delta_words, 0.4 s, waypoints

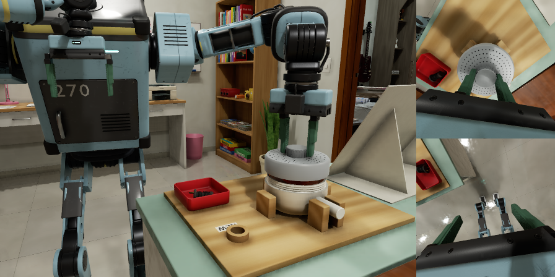R -291 44 691, 0 100 0, -96 0 -26, 110. L 183 156 588, 0 100 1, 83 0 -55, 43. Base. Camera 297, 0 22 97, 100 0 0

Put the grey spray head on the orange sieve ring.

R right 0 L down 6 near 4 ccw 6 close 10
